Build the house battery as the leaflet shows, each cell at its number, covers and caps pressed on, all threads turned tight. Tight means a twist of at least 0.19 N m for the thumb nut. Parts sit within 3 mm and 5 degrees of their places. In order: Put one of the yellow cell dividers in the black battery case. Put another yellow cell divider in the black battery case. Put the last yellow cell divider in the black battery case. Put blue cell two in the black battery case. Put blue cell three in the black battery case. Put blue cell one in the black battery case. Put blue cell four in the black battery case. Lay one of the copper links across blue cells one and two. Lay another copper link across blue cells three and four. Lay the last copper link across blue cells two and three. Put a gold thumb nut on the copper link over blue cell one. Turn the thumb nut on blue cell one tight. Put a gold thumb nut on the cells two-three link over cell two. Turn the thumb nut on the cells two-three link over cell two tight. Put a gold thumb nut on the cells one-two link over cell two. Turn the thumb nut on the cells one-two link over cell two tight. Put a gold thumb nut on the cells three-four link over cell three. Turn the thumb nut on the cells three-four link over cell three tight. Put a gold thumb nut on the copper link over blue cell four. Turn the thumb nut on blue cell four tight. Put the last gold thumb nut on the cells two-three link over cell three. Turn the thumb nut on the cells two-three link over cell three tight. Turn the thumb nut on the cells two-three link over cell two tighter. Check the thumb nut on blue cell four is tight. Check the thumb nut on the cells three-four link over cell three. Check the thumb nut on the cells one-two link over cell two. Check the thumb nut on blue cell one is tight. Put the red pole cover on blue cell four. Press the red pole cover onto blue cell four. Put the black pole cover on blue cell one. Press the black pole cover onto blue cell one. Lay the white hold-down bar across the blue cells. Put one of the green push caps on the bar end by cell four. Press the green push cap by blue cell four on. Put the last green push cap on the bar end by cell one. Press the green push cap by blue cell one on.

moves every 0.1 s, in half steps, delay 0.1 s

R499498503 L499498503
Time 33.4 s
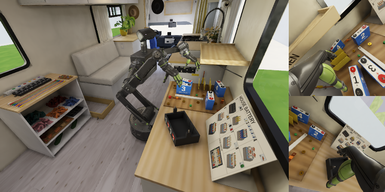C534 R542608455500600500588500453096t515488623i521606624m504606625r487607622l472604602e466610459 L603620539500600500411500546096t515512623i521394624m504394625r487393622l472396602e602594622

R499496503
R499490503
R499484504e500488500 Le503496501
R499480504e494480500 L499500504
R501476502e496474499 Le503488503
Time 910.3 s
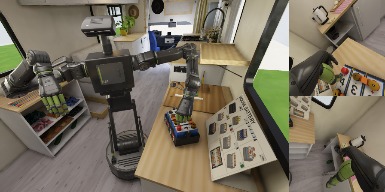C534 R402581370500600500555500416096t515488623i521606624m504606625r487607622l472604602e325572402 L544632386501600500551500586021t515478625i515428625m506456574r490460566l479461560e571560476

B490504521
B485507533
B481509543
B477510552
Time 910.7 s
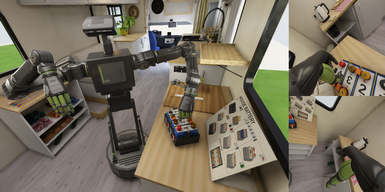C534 R411581372500600500561500421096t515488623i521606624m504606625r487607622l472604602e333572398 L551632399501600500544499590021t515478625i515428625m506456574r490460566l479461560e572560496

B472512561
B469513568
B468513572
B466513575
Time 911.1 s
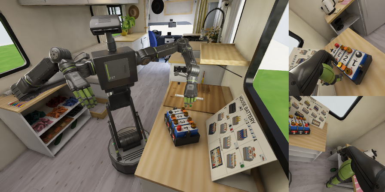C534 R430581381500600500573500432096t515488623i521606624m504606625r487607622l472604602e347572394 L564632430501600500529500596021t515478625i515428625m506456574r490460566l479461560e569560525

B465514578
B465515578
B466514576
B466514574
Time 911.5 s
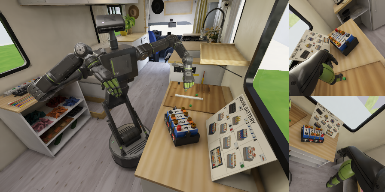C534 R456580401500600500588500453096t515488623i521606624m504606625r487607622l472604602e377572392 L573631483501600500503500600021t515478625i515428625m506456574r490460566l479461560e552560581

B469513568
B472512562
B476510554
B480508545
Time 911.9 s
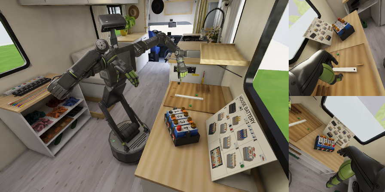C534 R473581419499600500595500470096t515488623i521606624m504606625r487607622l472604602e392572394 L573632521501600500485500599021t515478625i515428625m506456574r490460566l479461560e536560607

B485506535
B490505524
B495503512
hold
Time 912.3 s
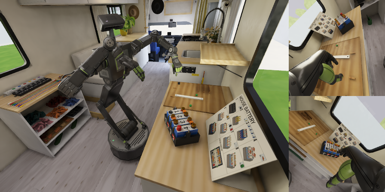C534 R479581431500600500598500481096t515488623i521606624m504606625r487607622l472604602e404572397 L567631544501600500474500597021t515478625i515428625m506456574r490460566l479461560e522560626

hold
hold
hold
hold
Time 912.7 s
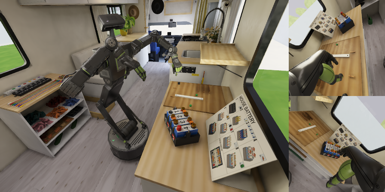C534 R480581430500600500598500481096t515488623i521606624m504606625r487607622l472604602e404572397 L568632543501600500474500597021t515478625i515428625m506456574r490460566l479461560e522560626

hold
hold
hold
hold
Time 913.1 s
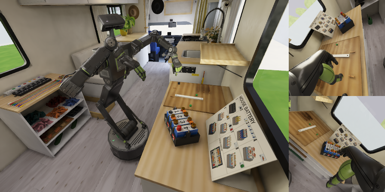C534 R480581431500600500598500481096t515488623i521606624m504606625r487607622l472604602e404572397 L567632544501600500474500597021t515478625i515428625m506456574r490460566l479461560e522560626

L507512514500492500500t501502500i500497500
L515528531500484500500
L525540544500476500500t500502500
L529548551500472500500e479562525
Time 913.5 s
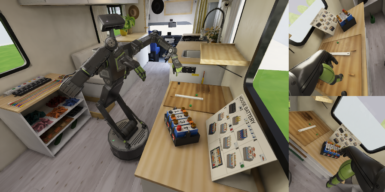C534 R480581430500600500598500481096t515488623i521606624m504606625r487607622l472604602e404572397 L569635547501600501468500595024t515480625i515426625m506456574r490460566l479461560e521563627

L534552552500472500500
L535552551500470500500e481552513
L538550552501470497500e486538509
L537550550501470497500e491530503
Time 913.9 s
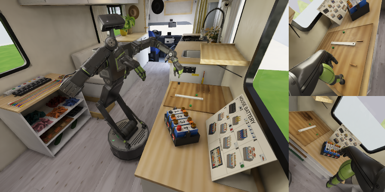C534 R480581431500600500598500481096t515488623i521606624m504606625r487607622l472604602e404572397 L578648560500600500446500584025t515480625i515425625m506456574r490460566l479461560e516577632

L533544545501474497500
L527532533499480498500
L513516519
hold
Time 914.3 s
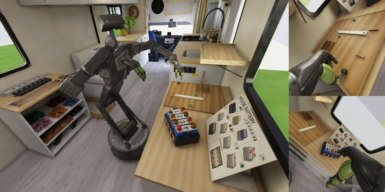C534 R480581431500600500598500481096t515488623i521606624m504606625r487607622l472604602e404572397 L584656568501600501433500574025t515480625i515425625m506456574r490460566l479461560e514582632

L497498499502500499500
hold
hold
L499508498
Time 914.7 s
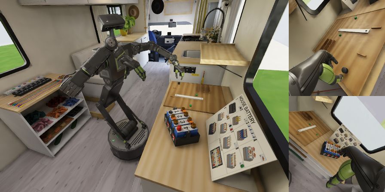C534 R480581430500600500598500481096t515488623i521606624m504606625r487607622l472604602e404572397 L584657568501600501432500573025t515480625i515425625m506456574r490460566l479461560e514584632

L499524496
L498532494
L499532496
L498534501
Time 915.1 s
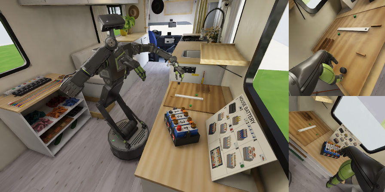C534 R480581431500600500598500481096t515488623i521606624m504606625r487607622l472604602e404572397 L585662568501600501432500574025t515480625i515425625m506456574r490460566l479461560e513591631

L496534501
L498522501500500500500
L498510501
L498502501
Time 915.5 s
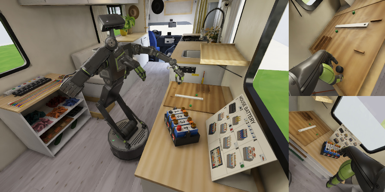C534 R480581431500600500598500481096t515488623i521606624m504606625r487607622l472604602e404572397 L584670568500600501432499574025t515480625i515425625m506456574r490460566l479461560e512597629

hold
hold
Lt500494500i500505500
hold
Lt500494500i500505500
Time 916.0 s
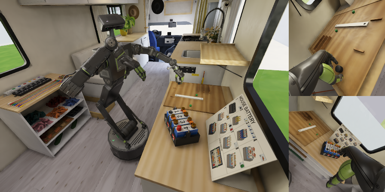C534 R480581430500600500598500481096t515488623i521606624m504606625r487607622l472604602e404572397 L584670568500600501432499574019t515476625i515429625m506456574r490460566l479461560e512598629

Lt500495500i500505500
Lt500495500i500505500
Lt500495500i500505500
Lt500495500i500505500
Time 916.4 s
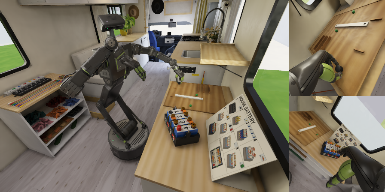C534 R480581430500600500598500481096t515488623i521606624m504606625r487607622l472604602e404572397 L584670568500600501432499574011t515471625i515434626m506456574r490460566l479461560e512598629

Lt500497499i500504499
Lt501491497i501510497m500500498r500500498l500499498
Lt501485495i502516495m500500497r500500497l501500497
Lt501483495i502516495m500500497l501500497
Lt501483495i502516495m500500497r500500497l501500497
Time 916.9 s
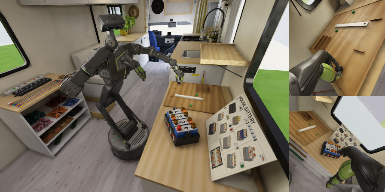C534 R480581430500600500598500481096t515488623i521606624m504606625r487607622l472604602e404572397 L584670568500600501432499574009t515470624i515436625m506456572r490460564l479461557e512598629

Lm500500497r500500497
Li503516495m500500497l500500498
Lm500500497r500500497l500500498
L497484499
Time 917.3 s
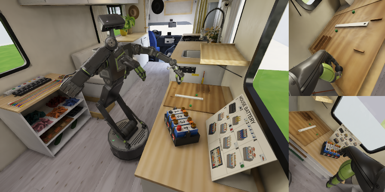C534 R480581431500600500598500481096t515488623i521606624m504606625r487607622l472604602e404572397 L584670568500600501432499574009t515470624i515436625m506456569r490460561l479461555e512598629

L497460497m500500497r500499497l500499498
L489442481500496500500
L475436454500490500500m500500497r500499498l500499498
L466438436500486500500
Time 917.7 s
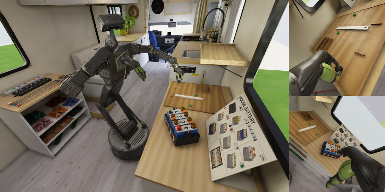C534 R480581431500600500598500481096t515488623i521606624m504606625r487607622l472604602e404572397 L583661565500600501431499572009t515470624i516436625m506456565r490459558l479460552e514590631

L463444426501482502500
L464448424501480502500t502483495m500499499r499499499l500499499
L464448424498480501500
L462448424498482501500
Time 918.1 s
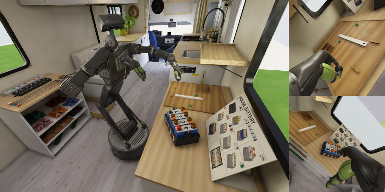C534 R480581430500600500598500481096t515488623i521606624m504606625r487607622l472604602e404572397 L577651550500600502423499564009t515470624i516436625m506456563r490459557l478459551e516596628

L461448423500482500500r500498499
L461450423500482500500
L462450424500482500500
L464454430500484500500
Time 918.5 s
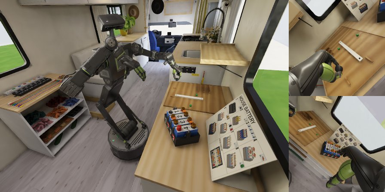C534 R480581430500600500598500481096t515488623i521606624m504606625r487607622l472604602e404572397 L569640533500600500415500552009t515469624i516436625m506455563r490457556l478458551e522608616

L471462443500486500500
L481474464501490502500
L490486484
L496496499500500500500
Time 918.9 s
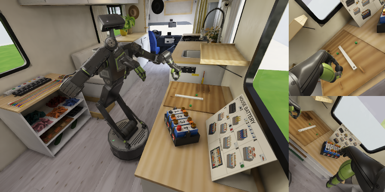C534 R480581430500600500598500481096t515488623i521606624m504606625r487607622l472604602e404572397 L563631520499600500409499542009t515469624i516436625m506455563r490457555l478458551e529614599

hold
hold
hold
hold
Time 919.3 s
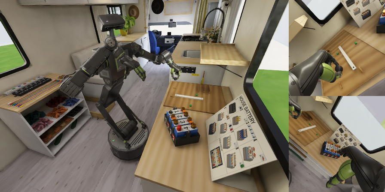C534 R480581430500600500598500481096t515488623i521606624m504606625r487607622l472604602e404572397 L563631520499600500410499543009t515469624i516436625m506455563r490457555l478458551e529614599

L500500500
hold
L499500503
hold
hold
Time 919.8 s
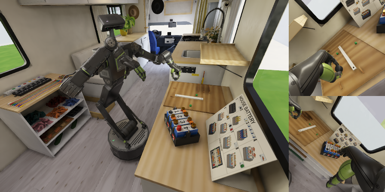C534 R480581430500600500598500481096t515488623i521606624m504606625r487607622l472604602e404572397 L563632520499600500410499543009t515469624i516436625m506455563r490457555l478458551e529614599

L498498501 B500499499
B503494495
B507483488
B511471480
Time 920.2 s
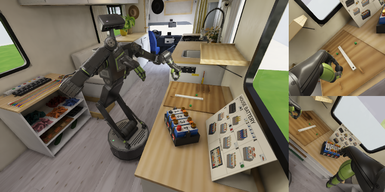C534 R479580430500600499598500480096t515488623i521606624m504606625r487607622l472604602e403572396 L563632519499600500410499543009t515469624i516436625m506455563r490457555l478458551e529614598

B515460472
B518452465
B520446461
B521442458
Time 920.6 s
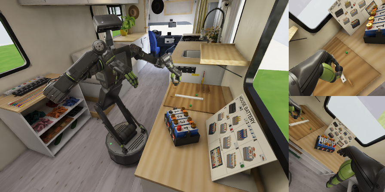C534 R465581405500600500596500471096t515488623i521606624m504606625r487607622l472604602e382572377 L557632485499600500414499552009t515469624i516436625m506455563r490457555l478458551e530615563

B521442458
Lt503483495 B520445460
B519451464
B516458469
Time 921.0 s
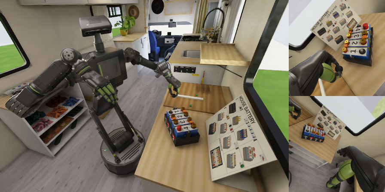C534 R443581375500600500591500459096t515488623i521606624m504606625r487607622l472604602e358572359 L544632444499600501421499562009t516469624i516436625m506455563r490457555l478458551e527614526

B512467476
B508477484
B504490493
hold
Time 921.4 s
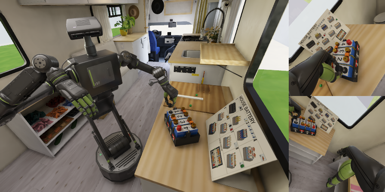C534 R429581362500600500589500454096t515488623i521606624m504606625r487607622l472604602e348572353 L534632424500600501426499567009t516469624i516436625m506455563r490457555l478458551e525614512

hold
hold
hold
hold
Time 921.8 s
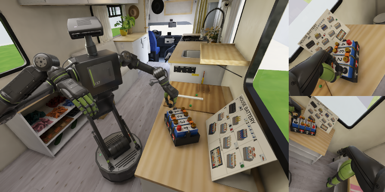C534 R430581363500600500589500454096t515488623i521606624m504606625r487607622l472604602e347572353 L536632425499600500426499567009t516469624i516436625m506455563r490457555l478458551e525614510

hold
hold
hold
L506522506
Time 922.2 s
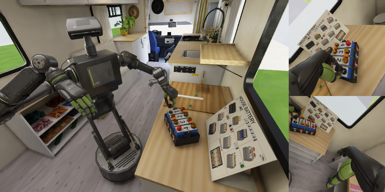C534 R429581362500600500589500454096t515488623i521606624m504606625r487607622l472604602e347572353 L535632424499600501426499567009t516469624i516436625m506455563r490457555l478458551e525614510

L512540509
L508534505
L501518504
L499508503
